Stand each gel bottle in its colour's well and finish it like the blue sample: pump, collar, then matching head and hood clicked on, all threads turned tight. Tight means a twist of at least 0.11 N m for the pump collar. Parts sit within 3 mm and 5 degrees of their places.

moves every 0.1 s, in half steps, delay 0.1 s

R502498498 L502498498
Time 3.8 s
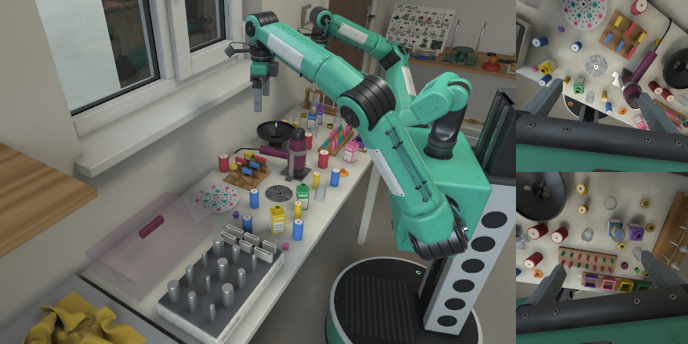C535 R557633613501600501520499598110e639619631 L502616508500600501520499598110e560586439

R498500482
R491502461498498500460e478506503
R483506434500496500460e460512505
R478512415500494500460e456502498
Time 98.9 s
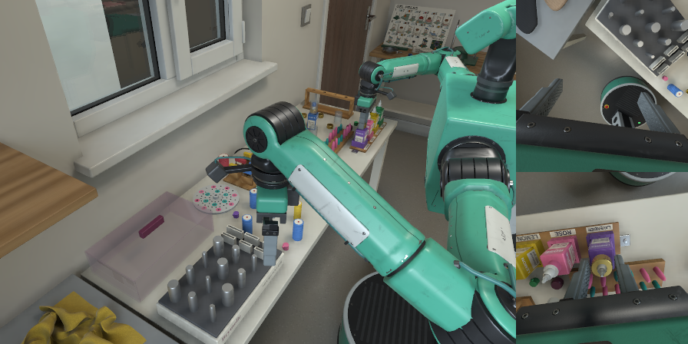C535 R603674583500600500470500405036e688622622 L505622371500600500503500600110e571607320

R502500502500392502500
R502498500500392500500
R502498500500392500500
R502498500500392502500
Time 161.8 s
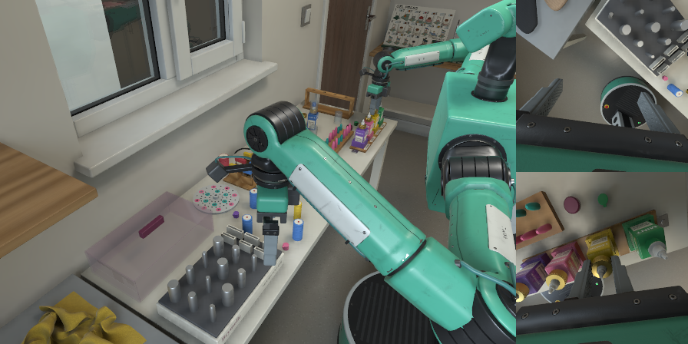C535 R623675615500600500581501559027e715603609 L505622371500600500503500600110e571607320

R502498498500608498500
R502498498500608498500
R502498500498608500500e502506500
R502498500498608500500
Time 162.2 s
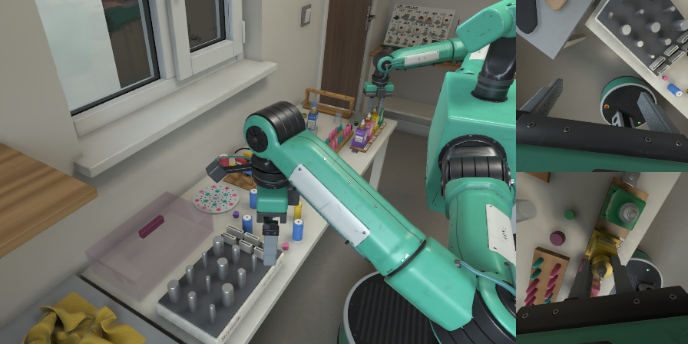C535 R623675614500600500598500483027e715603609 L505622371500600500503500600110e571607320

R502498498498608498500
R502500498498608498500
R502500498500608498500
R502498498500608498500
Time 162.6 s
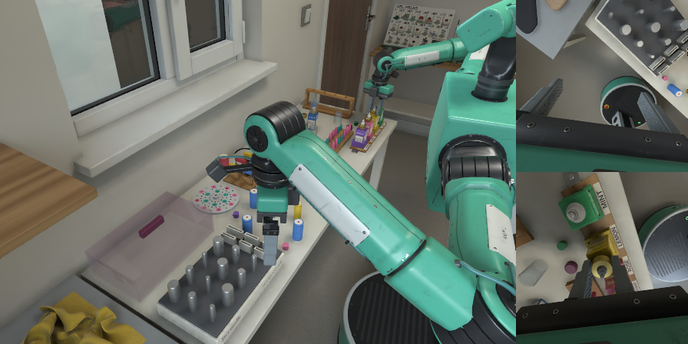C535 R623675615500600500554500416027e715602609 L505622371500600500503500600110e571607320

R502498498498606500500
R502498498498608500500e500504500
R502498498498608498500
R502498498498608498500
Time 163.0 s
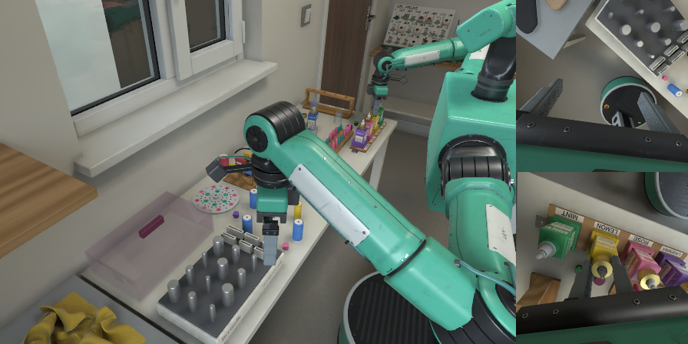C535 R623675615500600501477501403027e714602609 L505622371500600500503500600110e571607320

R502498498498608500500
R502498498498606500500
R502498498496608501500e500504500
R502500498496610501500
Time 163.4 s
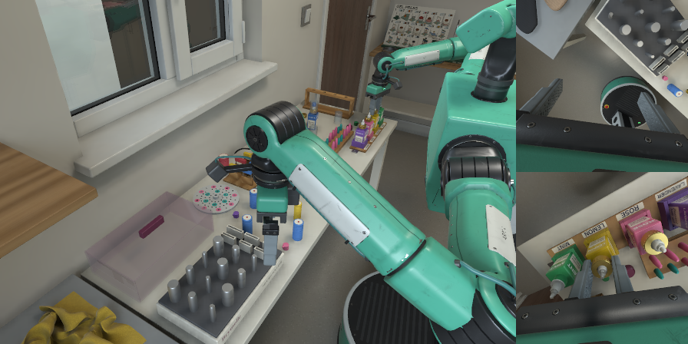C535 R623675615500600501414500450027e715601609 L505622371500600500503500600110e571607320

R500498498498608500500
R500498498498606500500
R500500498498606500500
R502498498498608500500e500504500
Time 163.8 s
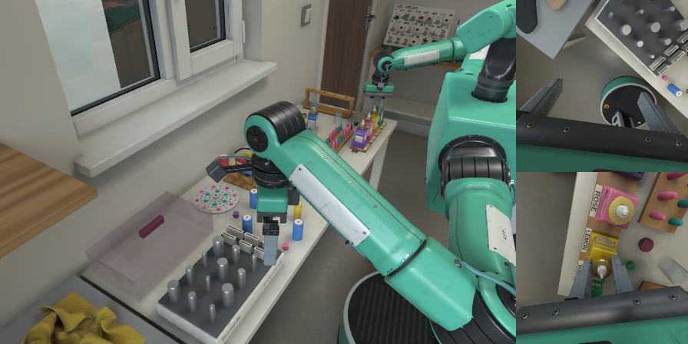C535 R623675614500600500404500528027e714600609 L505622371500600500503500600110e571607320

R502498498498610498500
R502498500498608498500
R502500500498600500500
R502498500500564500500
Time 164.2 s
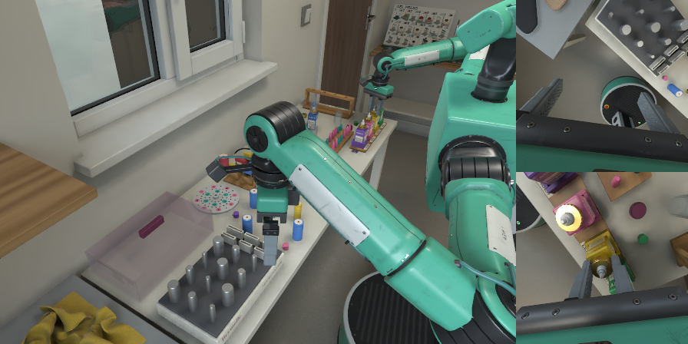C535 R623675614500600500454500589027e714600608 L505622371500600500503500600110e571607320

R502498498500522500500
hold
hold
R502498500498500500510
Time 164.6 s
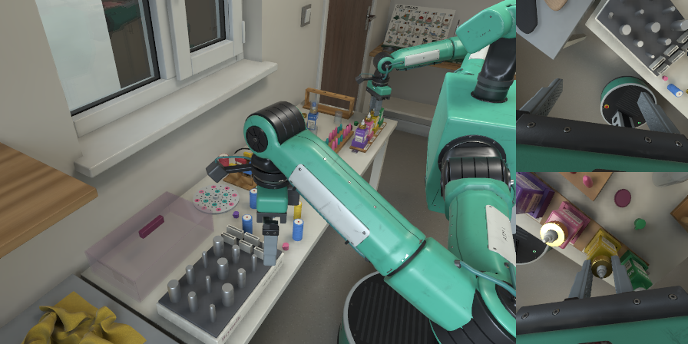C535 R623675614500600500472500596027e714600608 L505622371500600500503500600110e571607320

R502498500498500500509
hold
hold
R502498500500492500500
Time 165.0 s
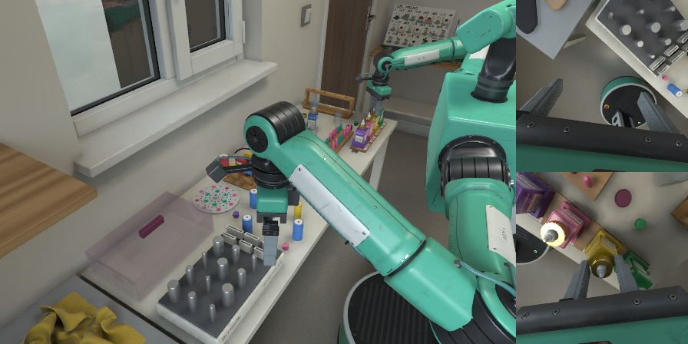C535 R623675614500600499472500596036e714600608 L505622371500600500503500600110e571607320

R502498500500454500500
R500500500500414502500e500508502
R500500500502396502500
R502498500502394502500
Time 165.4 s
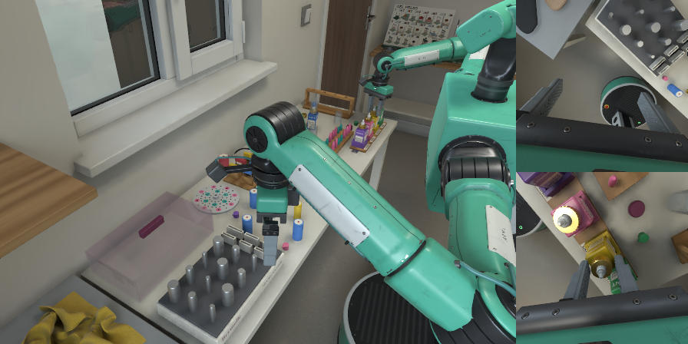C535 R623675614500600500427500568036e714601609 L505622371500600500503500600110e571607320

R504498499500392502500
R502498500500392502500
R502500500502392502500e500510502
R502500500502392502500
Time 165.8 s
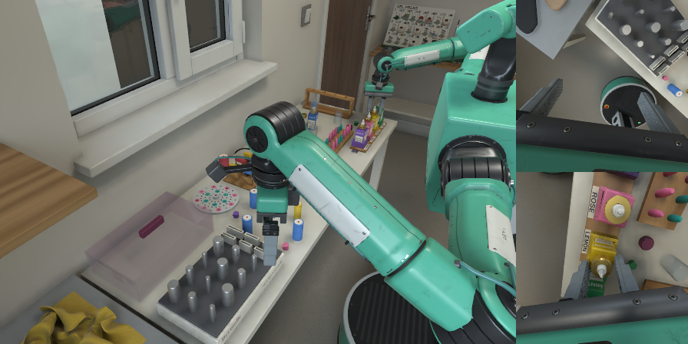C535 R623675614500600500400500494036e715601609 L505622371500600500503500600110e571607320

R502498500500392502500
R502498498500392502500
R500498498500390502500
R500500500502392502500
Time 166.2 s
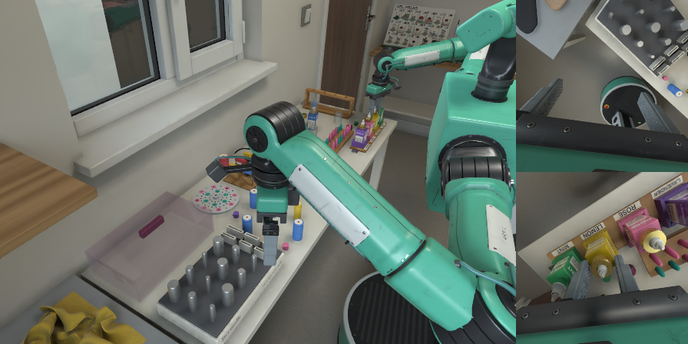C535 R623675614500600499437499423036e714601609 L505622371500600500503500600110e571607320

R502500500502394502500
R502498500500392502500e498506500
R502498500500392502500
R502498500500392502500
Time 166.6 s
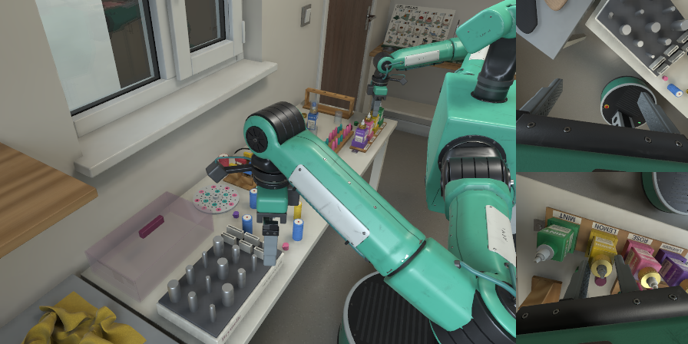C535 R623675614500600499512500401036e715602608 L505622371500600500503500600110e571607320

R502498500502392502500
R502500500502392502500e500508502
R502500500500392502500
R502498500500394500500
